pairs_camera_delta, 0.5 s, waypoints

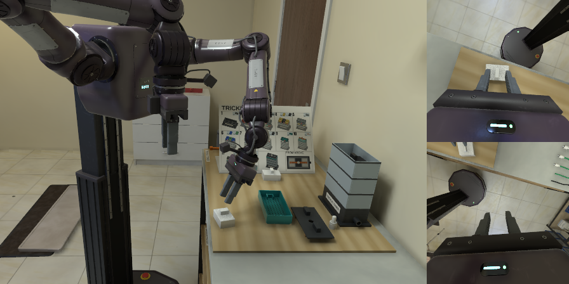R -97 8 702, -5 94 33, 38 33 -86, 34. L 40 168 977, -43 88 18, -31 -33 89, 33. Base. Camera 584, 5 -94 -34

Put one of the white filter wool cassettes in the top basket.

R: position x=+0 y=+0 z=+0 | L: position x=-1 y=+44 z=+15 rotation rx=+0.1 ry=-0.3 rz=-0.4 | base forward=+0 left=+0 turn_left=+0.0
